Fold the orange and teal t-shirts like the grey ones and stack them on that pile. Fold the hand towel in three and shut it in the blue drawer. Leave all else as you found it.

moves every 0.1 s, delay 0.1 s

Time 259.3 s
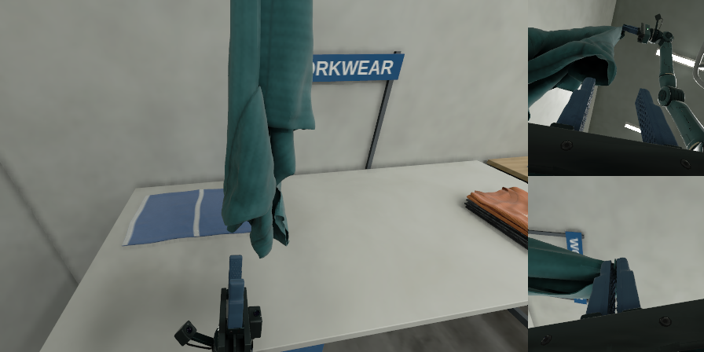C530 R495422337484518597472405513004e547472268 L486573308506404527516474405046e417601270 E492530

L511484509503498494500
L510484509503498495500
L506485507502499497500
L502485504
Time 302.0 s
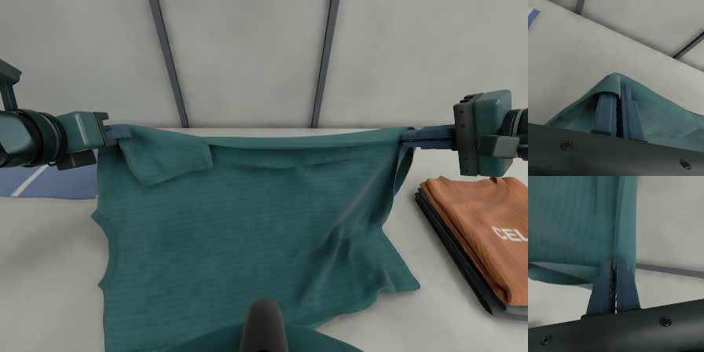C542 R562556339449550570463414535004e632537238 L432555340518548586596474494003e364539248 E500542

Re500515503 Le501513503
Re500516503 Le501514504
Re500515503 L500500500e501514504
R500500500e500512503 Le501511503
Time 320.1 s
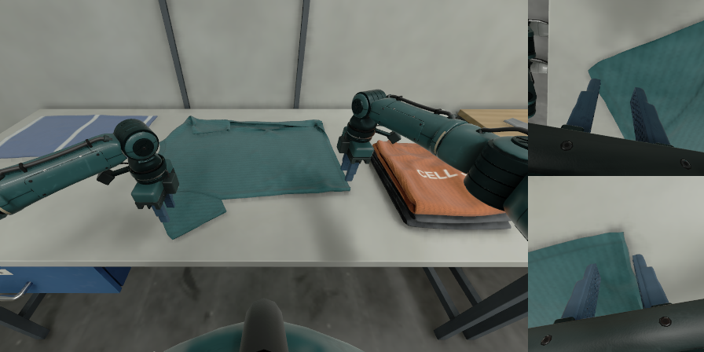C542 R558614378500600500501500400037e577550306 L437614338500600500499500600035e387559285 E500542

L500500499
hold
hold
hold
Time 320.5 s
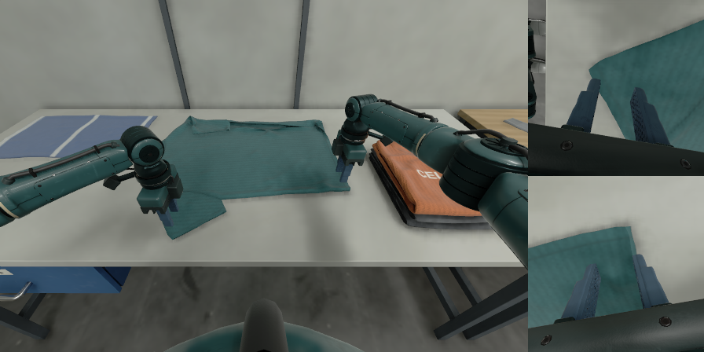C542 R557616380500600500501500400037e573551307 L438616338500600500499500600035e387560285 E500542

hold
R500499501
hold
hold
hold
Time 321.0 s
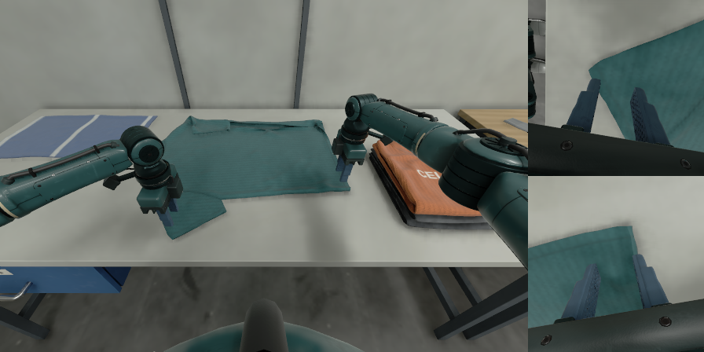C542 R557616380500600500501500400037e573551307 L438616338500600500499500600035e387560285 E500542

R505515493 L499516500
R508528487 L499530499
R506525489 L500527499
R501513496 L500513500
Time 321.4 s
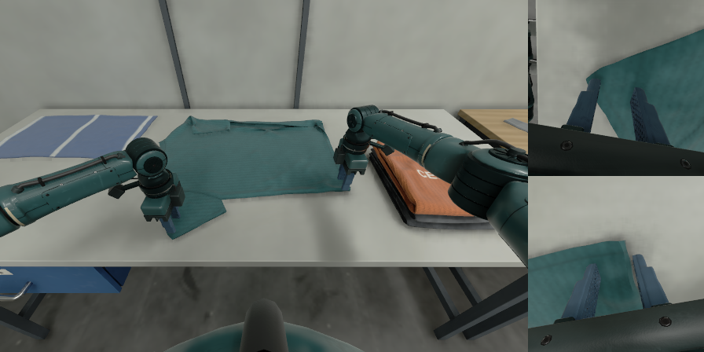C542 R559623376500600500501500400037e577554305 L438624338500600500499500600035e388563284 E500542

R500508500 L499508500
R499508500 L500507500
R500505500
L500502500
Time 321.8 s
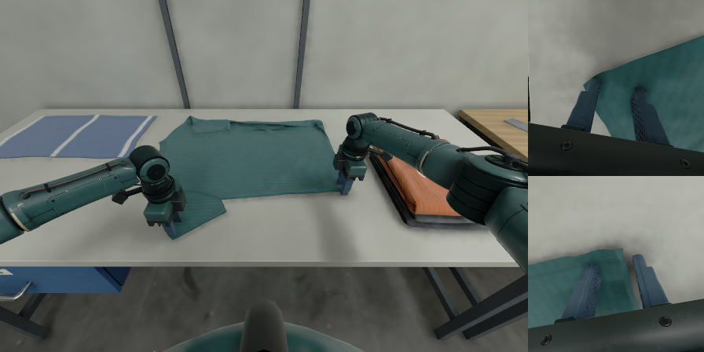C542 R559626376500600500501500400037e577556305 L438627338500600500499500600035e388564284 E500542

hold
hold
R500503501499500500494 L500502501500500500496
R500503501499500500488 L500502502500500500490
R500503501 L500502503
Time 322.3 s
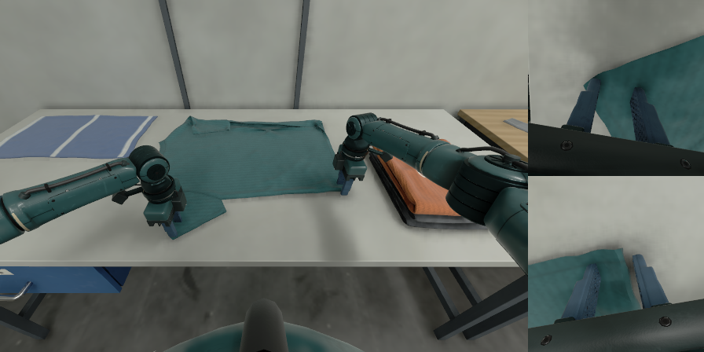C542 R559626377500600500501500400033e576556305 L438627338500600500499500600031e388564284 E500542

R500503501500500500495 L500502502500500500495
R500503501 L500502502
R500503501499500500495 L500502502500500500495
R500503502 L500502503
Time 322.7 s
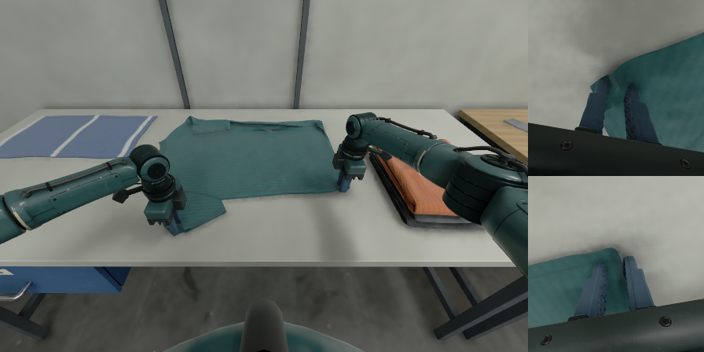C542 R559626377500600501501501400020e576556306 L438627339500600500499500600020e389564284 E500542

R500503502499500500495 L500502503500500501495
R500503502
R500503501499500500497 L500502502500500500497
R500503501 L500502502
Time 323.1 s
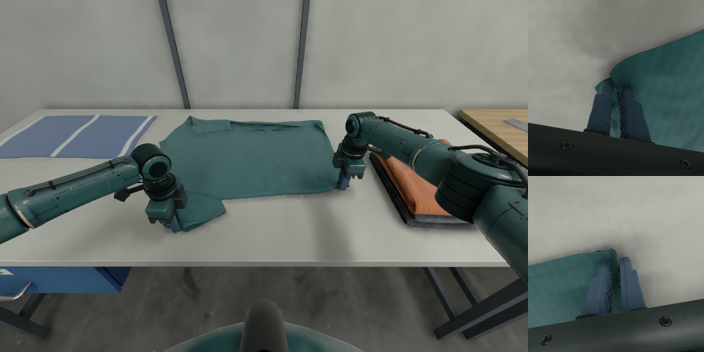C542 R559626378500600500501500400010e573556306 L438627340500600500499500600010e389564285 E500542

R500503501500500500495 L500502502499500500495
R500503502 L500502502
R501503502 L500502502
L500502502
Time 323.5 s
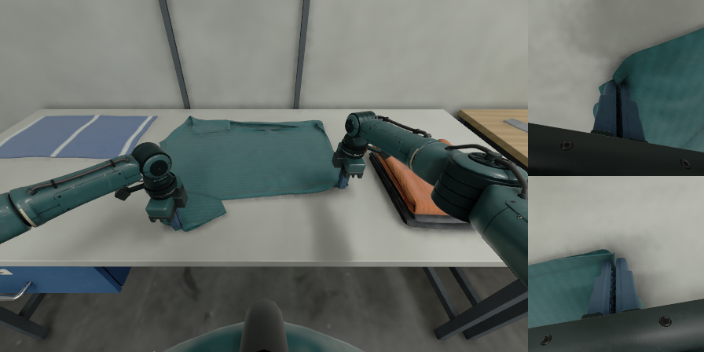C542 R559626379500600500501500400003e572556307 L438627341500600500499500600003e390565286 E500542

hold
R500503500
hold
hold
R500498497 L500497497
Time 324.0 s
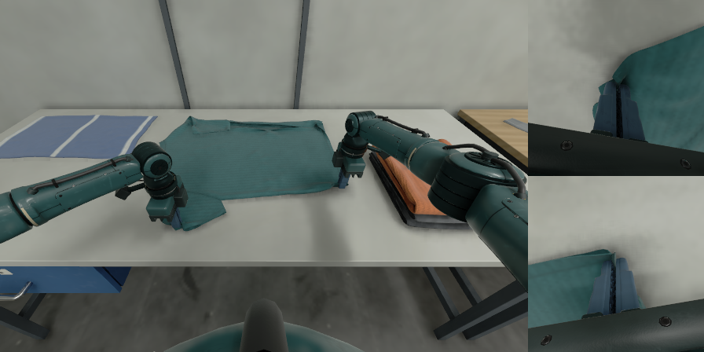C542 R559626379500600500501500400003e571556307 L438627341500600500499500600003e390565286 E500542

R500494492 L500492492
R501494482e534493492 L500492483
R501496472 L500496475
R500498467 L499499471500500500500
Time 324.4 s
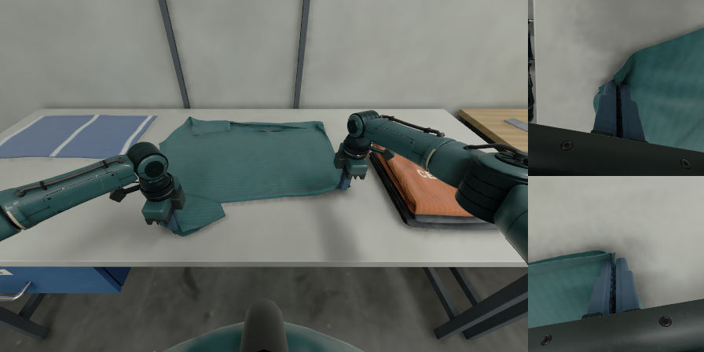C542 R559625374500600501501501400002e579555304 L438625336500600500500500600003e388564284 E500542

R500500467 L499500471
R500500468 L500500471
R501500469 L500500471
R501499469499500500500 L500500471
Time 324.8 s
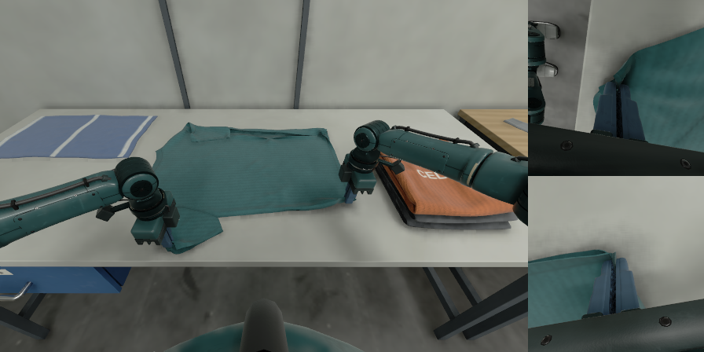C542 R559624360500600501501501400002e595554297 L438624323500600500499500600002e382563277 E500542

R500499468 L500499471
R500500468 L500499471
R501500469 L500500472500500499500
R501500469e517495485 L500500472e490493487
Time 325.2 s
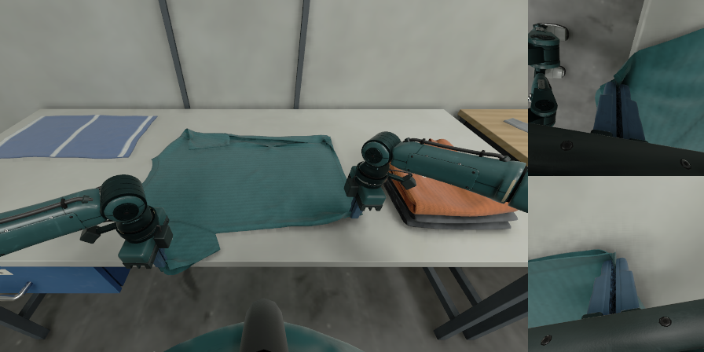C542 R559624347500600500501500400002e605553290 L438624311500600500499500600002e377562271 E500542

R500499469 L500500471
R500499469 L500499471
R500500468 L500500471
R500500469 L500499471
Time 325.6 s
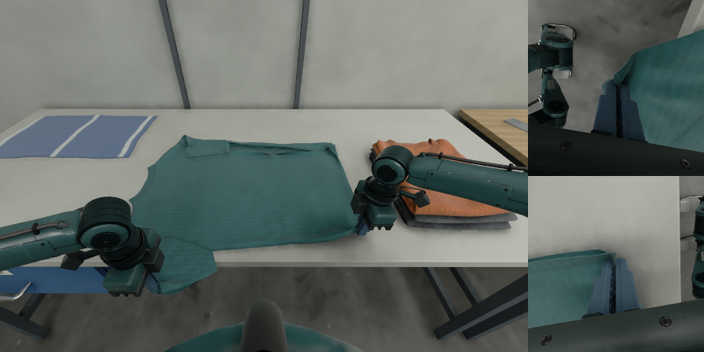C542 R560624333500600500501500400002e612552284 L438624298500600500499500600002e373560265 E500542

R500499469 L500500471
R500499469 L500500471
R500500471 L500499473
R500500481 L500499483
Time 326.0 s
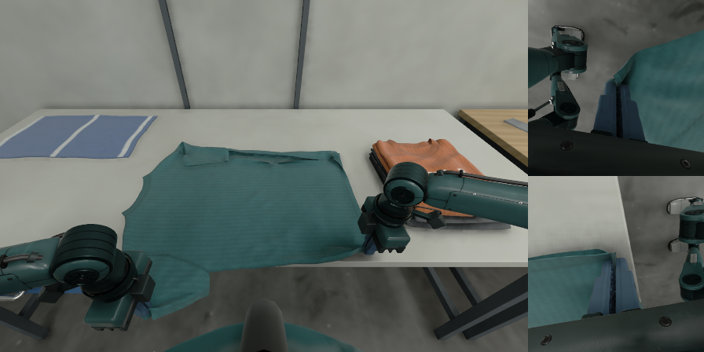C542 R560624320500600500501500400002e617551277 L438623286500600500500500600002e370559259 E500542

hold
hold
hold
hold
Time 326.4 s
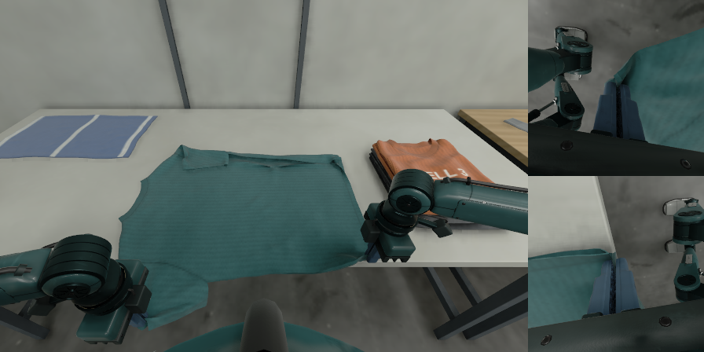C542 R560624317500600500501500400002e619551274 L438623283500600500499500600002e369558257 E500542

hold
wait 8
R500499500497500500500 L500491502498500500500
R500497501494500500500 L500482503496500500500
R500495501493500500500 L500479504495500500500
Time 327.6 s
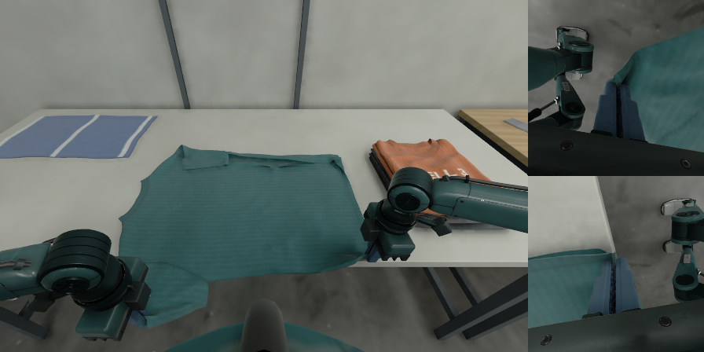C542 R560623317500600497501497400002e619551275 L438621284500600498499502600002e369558258 E500542

R500495501493500500500 L499479505495500500500
R500495502493500500500 L499478508495500500500
R500494503493500500500 L500477510494500501500
R501494503493500499500 L500476511494500501500
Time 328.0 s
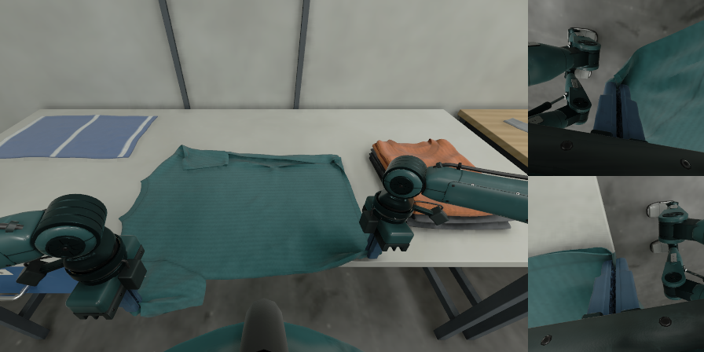C542 R560621318500599487501487401002e617551278 L438611286500600490500510600002e370555261 E500542

R500494503493500499500 L500476512495500500500
R500494503493500500500 L500478514495500500500
R500494504493500500500e493497509 L500479516494500500500
R500494505493500500500e492497510 L500479517494500500500
